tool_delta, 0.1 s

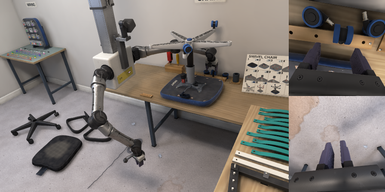R -206 1245 1104, -1 100 0, -62 -1 78, 18. L 484 888 1786, 12 96 25, 81 5 -59, 70. Base. Camera 1640, -7 52 85, 99 14 0

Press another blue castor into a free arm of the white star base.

R500501500500500500500 L494512510500505496500 B500500500
